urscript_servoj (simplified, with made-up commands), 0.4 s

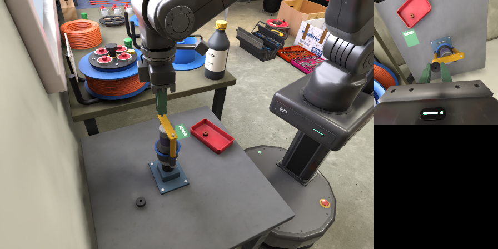R joints 13 43 74 0 63 -168, 590 -185 923, 0 0 -100, 42 91 0, 23. Torso joints 429. Base. Camera 818 179 1265, -47 -55 -69, -78 62 4
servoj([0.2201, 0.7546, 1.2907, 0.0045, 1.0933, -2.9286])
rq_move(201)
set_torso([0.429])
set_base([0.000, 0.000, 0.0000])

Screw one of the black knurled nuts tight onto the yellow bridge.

servoj([0.2199, 0.7634, 1.3016, 0.0044, 1.0738, -2.9286])
rq_move(254)
